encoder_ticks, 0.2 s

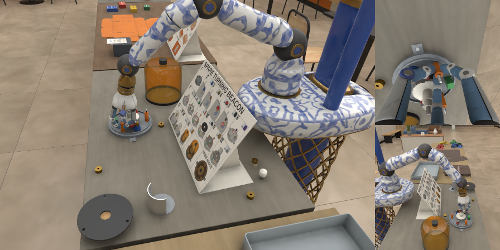R joints 3 59 -6 77 8 34 27, 656 -66 49, 17 -3 -99, 77 -62 15, 10, tips 0 -13 146, 13 7 146, -11 6 146. Torso joints 582. Base. Camera 635 848 722, -20 -77 -60, -97 23 4
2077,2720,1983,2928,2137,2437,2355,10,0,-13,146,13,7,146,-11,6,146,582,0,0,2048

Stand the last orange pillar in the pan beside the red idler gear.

2077,2721,1982,2927,2136,2437,2355,0,0,-11,145,10,5,144,-9,6,145,582,0,0,2048
